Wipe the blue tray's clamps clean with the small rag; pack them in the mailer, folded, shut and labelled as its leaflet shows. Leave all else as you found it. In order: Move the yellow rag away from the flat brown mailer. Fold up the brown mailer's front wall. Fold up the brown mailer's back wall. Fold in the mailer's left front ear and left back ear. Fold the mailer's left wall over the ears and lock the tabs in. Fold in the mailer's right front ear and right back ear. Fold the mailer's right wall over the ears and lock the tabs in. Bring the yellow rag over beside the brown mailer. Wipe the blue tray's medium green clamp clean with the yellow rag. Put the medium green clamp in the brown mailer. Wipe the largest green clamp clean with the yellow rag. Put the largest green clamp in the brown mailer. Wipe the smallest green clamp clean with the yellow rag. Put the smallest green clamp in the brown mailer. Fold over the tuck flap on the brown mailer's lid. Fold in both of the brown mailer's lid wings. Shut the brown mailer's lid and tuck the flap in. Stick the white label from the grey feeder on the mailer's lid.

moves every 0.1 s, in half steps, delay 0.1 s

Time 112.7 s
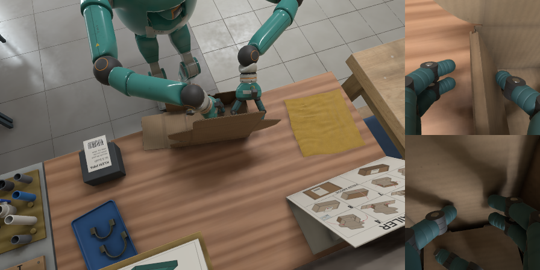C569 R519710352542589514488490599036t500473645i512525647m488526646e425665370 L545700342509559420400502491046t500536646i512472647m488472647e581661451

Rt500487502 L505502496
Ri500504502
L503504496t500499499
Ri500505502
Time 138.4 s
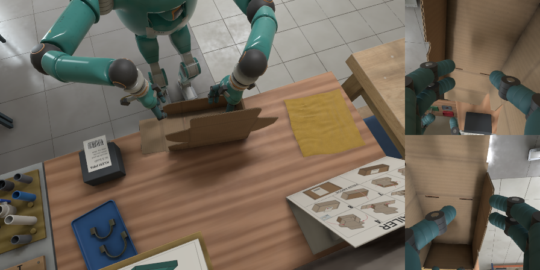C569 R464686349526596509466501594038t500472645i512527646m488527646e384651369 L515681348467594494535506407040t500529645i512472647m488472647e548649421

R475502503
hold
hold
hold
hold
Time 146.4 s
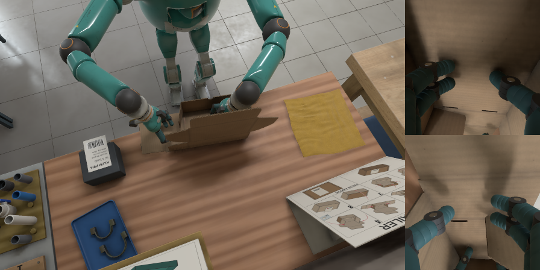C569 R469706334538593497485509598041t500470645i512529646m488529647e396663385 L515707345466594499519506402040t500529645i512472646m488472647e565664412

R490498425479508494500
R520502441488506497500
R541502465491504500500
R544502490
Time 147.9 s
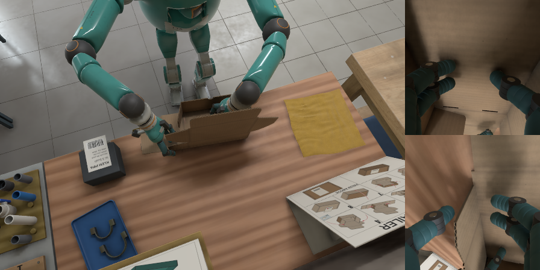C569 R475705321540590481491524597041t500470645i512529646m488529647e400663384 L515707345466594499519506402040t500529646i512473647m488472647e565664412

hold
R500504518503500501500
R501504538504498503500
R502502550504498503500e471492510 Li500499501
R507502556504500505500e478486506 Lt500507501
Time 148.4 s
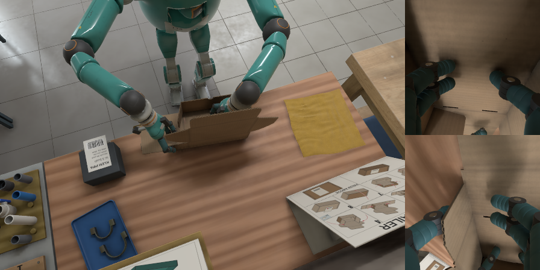C569 R475705325539590482490523597042t500470645i512529646m488529647e398663385 L515707345466594499519506402040t500529646i512472647m488472647e565664412

R521502557504498509500
R536504551502498513500t500501500
R552504537500500513500t500502500 Lt500506502
R561504524495500513500
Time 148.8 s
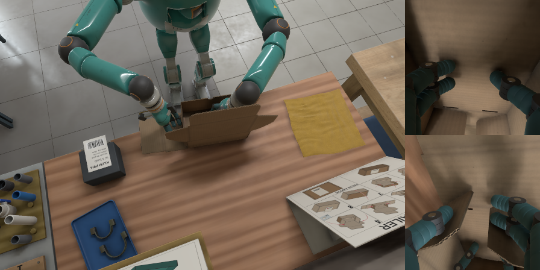C569 R479705337534593484488521597043t500468645i512529646m488529647e396661385 L515707345466594499519506402040t500529645i512472646m488472647e565664412

R562504508490502516500m500501500
R562502494486502516500t500502500
R553502481484502512500 Li500499501
R538504477486502507500
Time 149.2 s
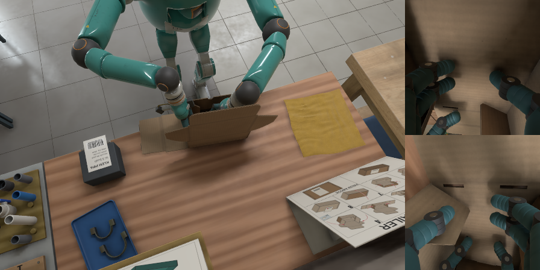C569 R491705340523595477487526596041t500471645i512529646m488528647e410659381 L515707345466594499519506402040t500529645i512472646m488472647e565664412

R506502490491502500500m500501500
R476500505496502495500t500499500
R449498509497502495500m500501500
R434498506497500495500t500498501
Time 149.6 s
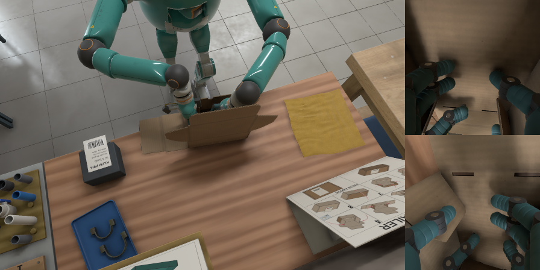C569 R493705339521593470488533594040t500472645i512529646m488529647e411659381 L515707345466594499519506402040t500529645i512472646m488472647e565664412

R425498501496494495500
R424500499492488497500t500499500
R432504511488480503500
R441508524486474509500
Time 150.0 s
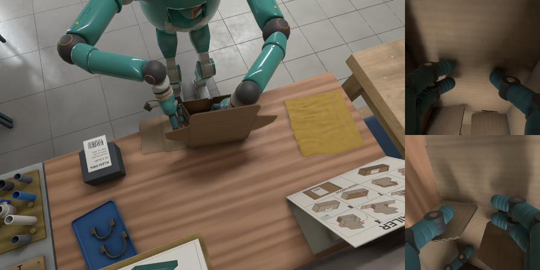C569 R478704340526591467485538591042t500470646i512529646m488529647e394659386 L515707345466594499519506402040t500529645i512472646m488472647e565664412

R444512532484472512500
R442514533484472512500
R442514533486472511500m500499500
R444512532486470511500
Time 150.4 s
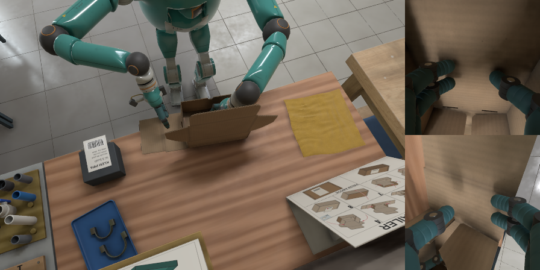C569 R465705347526588461464546581042t500470646i512529646m488530647e379657394 L515707345466594499519506402040t500529645i512472646m488472647e565664412

R444512532484470512500e441472549 Li500499502
R444512532484470512500
R445512533486472511500
R444514532486472511500 Lt500506501
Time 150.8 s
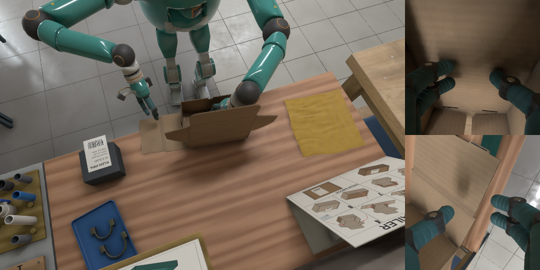C569 R453707355528586456443551564042t500470646i512529646m488529647e366652405 L515707345466594499519506402040t500529645i512472647m488472647e565664412

R451510526487474511500
R461508521490480507500
R479506512495490504500
hold
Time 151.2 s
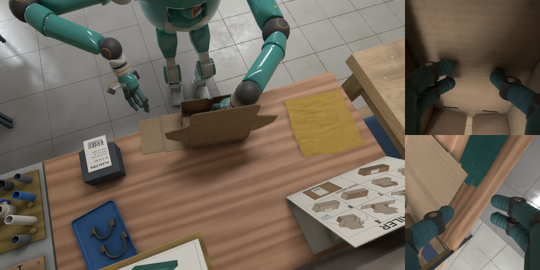C569 R442709362530583453428552546042t500470646i512529646m488529647e357646417 L515707345466594500519506402040t500529645i512473647m488472647e565664412

R500502496500500500500 Li500497502
Lt500505502
hold
R500504496500498500500t500496500i500504500m500504500 Li500497501
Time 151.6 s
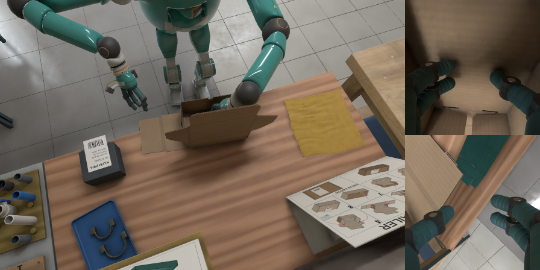C569 R441709362530583453428552545042t500470646i512529646m488529647e357645418 L515707345466594500519506402040t500529645i512472647m488472647e565664412

R497518495494490505500t500489500i500512500m500512500 Lt500505501
R494532492486484513500i500511500
R493538490481478516500t500493500
R492540488479476517500
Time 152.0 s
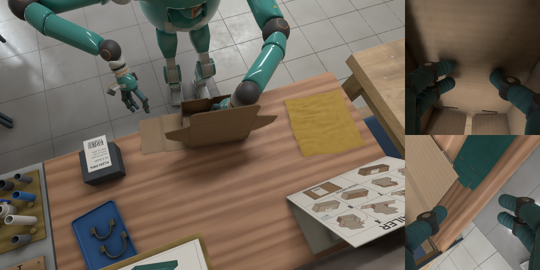C569 R440713361529581450421550535061t500460646i512539647m488539647e356646418 L515707345466594499519506402040t500529645i512472646m488472647e565664412

R490544489479476517500 Lt500505502
R492542488479476517500
R495538485481478516500
R496534478483480515500 Li500498502
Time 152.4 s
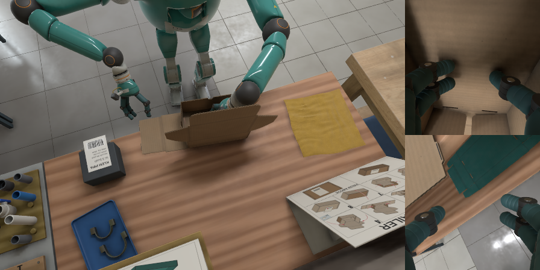C569 R438722359530576443410543511064t500459646i512540646m488540647e356650418 L515707344466594499519506402040t500528645i512472646m488472647e565664412

R501520466488488508500
R507506459495496503500
R507488459498498501500
R505472464498494501500
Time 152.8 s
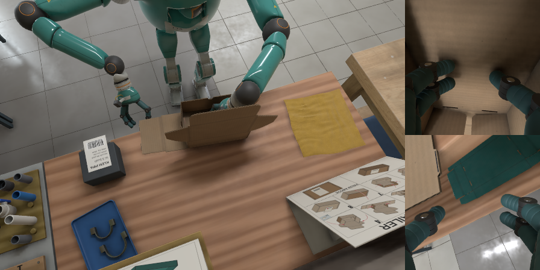C569 R439725352530574440408539501064t500459646i512540646m488540647e357654415 L515707344466594499519506402040t500528645i512472646m488472647e565664412

R501454475497490499500
R501438484497488499500
R506430490497486499500
R514430493498484496500
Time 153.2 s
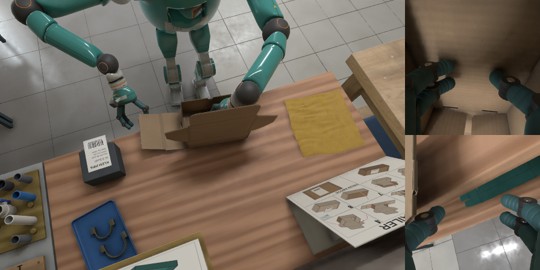C569 R439714348535572441408539493064t500459646i512540646m488540647e357650416 L515707345466594499519506402040t500528645i512472646m488472647e565664412

R522432494499482494500t500499500
R527436496500482496500
R535440499499484498500 Lt500506502
R545448500499486498500e514494482
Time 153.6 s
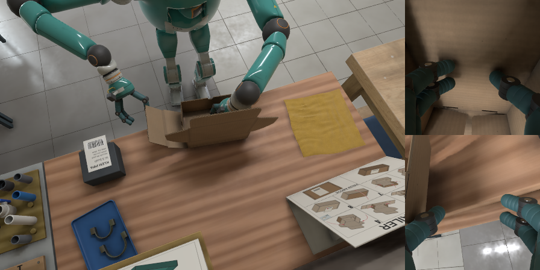C569 R444699347545571445411541480064t500459646i512540646m488540647e356645419 L515707345466594499519506402040t500528645i512472646m488472647e565664412

R551454500500486500500e520498472
R555460500503486501500e525500465
R559468498507488505500
R563474496509490509500
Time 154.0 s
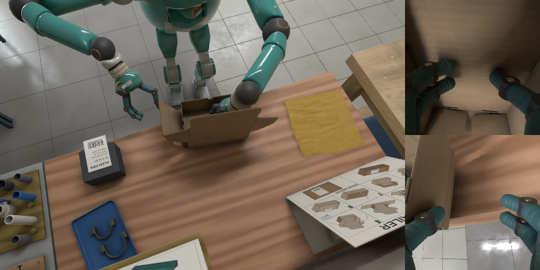C569 R456689348550571450413541471064t500459646i512540646m488540647e360644413 L515707345466594499519506402040t500528645i512472647m488472647e565664412

R563482496510490511500
R563488496511492513500
R562494494511494517500
R561500493512498521500t500498499
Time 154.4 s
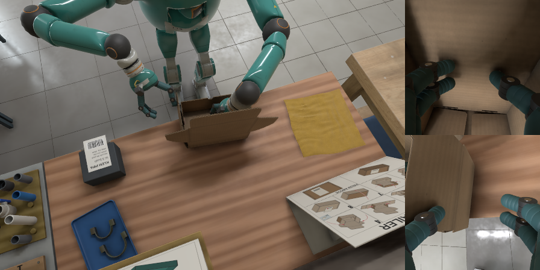C569 R469685348546579460412535468064t500459646i512540646m488540647e372646401 L515707345466594499519506402040t500528645i512472647m488472647e565664412

R556506491517502525500 Lt500506501
R550512489518506527500t500497500
R546516489515510531500
R539520490512512534500t500495501
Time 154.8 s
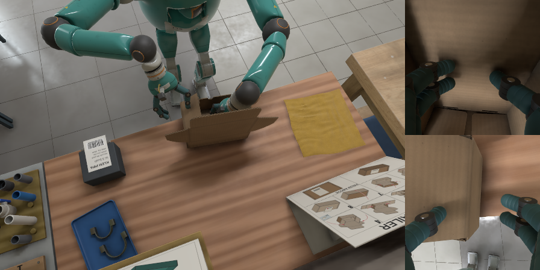C569 R480686347530590469406521473063t500460645i512540646m488540647e391645389 L515707345466594499519506402040t500529645i512472646m488472647e565664412

R532520489506514535500
R527518487501514535500
R522516489501512533500
R514514493498508528500
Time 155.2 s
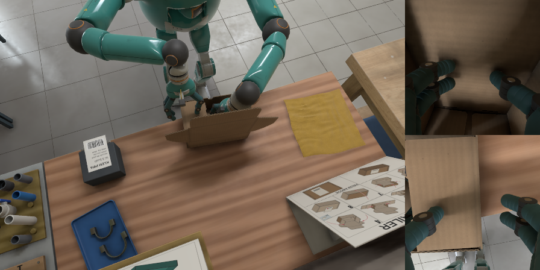C569 R486689345503596472402497482066t500457645i512540646m488540647e412642383 L515707345466594500519506402040t500529645i512472646m488472647e565664412

R508510494497504517500
R502506495 Lt500505502
Li500497502
Rt500500501
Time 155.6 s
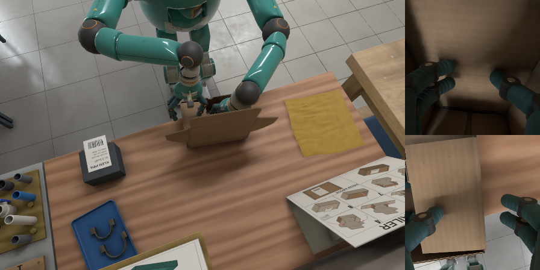C569 R487690345492595471402487485067t500456645i512540646m488540647e421641382 L515707345466594499519506402040t500529645i512472647m488472647e565664412

Rt500504500i500496500m500496500
R504512494493502499500t500505500i500495500m500495500e498496501
R506518495488502497500i500495500m500495500
R507520496486500498500t500505500i500495500m500495500
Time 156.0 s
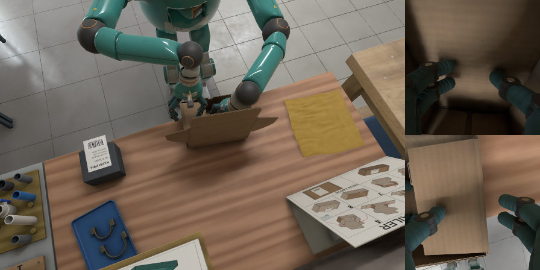C569 R488691344492594467402487486060t500460646i512537646m488537647e421641382 L515707345466594499519506402040t500529645i512472647m488472647e565664412

R509520496486500498500t500505500i500495500m500495500
R509520496484500499500t500505500i500495500m500495500
R508522494485498496500t500505500i500495500m500495500
R503530488485496492500t500505500i500495500m500495500 Li500497501
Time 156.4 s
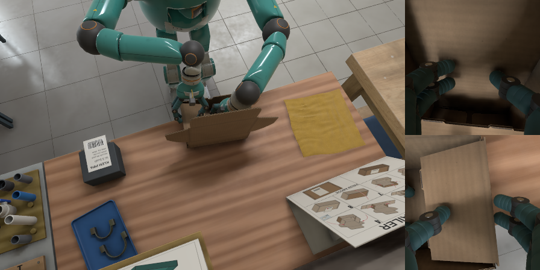C569 R490694344494590456402487487049t500465645i512532647m488532647e420642382 L515707345466594499519506402040t500529645i512472647m488472647e565664412

R498536483487494486500t500505500i500500501m500499500 Lt500505501
R498540481488492484500t500505500i500500499
R496538482488492484500t500505500i500501500m500501500
R492532484490494489500t500504499i500494499m500494499 Li500497502
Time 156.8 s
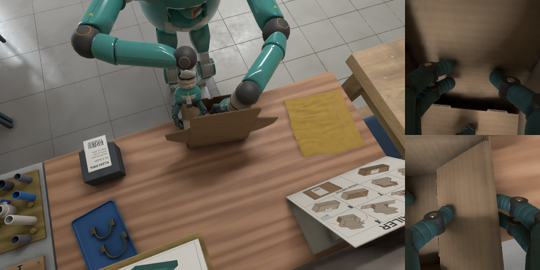C569 R490701341506585447401496483043t500471645i512531647m488531647e414646382 L515707345466594499519506402040t500528645i512472646m488472647e565664412

R492526484494496492500t500504499m500495499
R493520486t500504499i500494499m500494499
R491516486t500504500i500496500m500496500
R489514487t500504500i500497500m500497500 L500532500
